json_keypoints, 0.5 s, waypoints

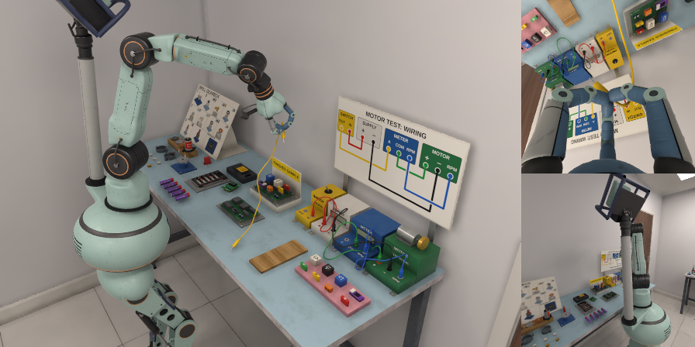R 417 -314 426, 45 -1 -90, 73 58 36, 1, tips 0 -7 130, 9 3 133, -8 4 133. Base. Camera -390 -1388 998, 49 73 -48, 83 -56 -2
{"arm": {"points": [363.6, -313.1, 533.9, 409.3, -320.0, 422.6, 424.7, -307.6, 430.2], "thumb": [0.0, -6.6, 130.1], "index": [9.2, 3.3, 133.4], "middle": [-8.5, 3.9, 133.2]}, "base": [0.0, 0.0, 0.000]}

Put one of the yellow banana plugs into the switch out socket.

{"arm": {"points": [404.0, -298.3, 407.2, 469.9, -299.7, 306.5, 485.1, -294.3, 318.3], "thumb": [0.0, -4.5, 129.0], "index": [-0.3, -0.1, 126.7], "middle": [1.4, -0.3, 126.1]}}
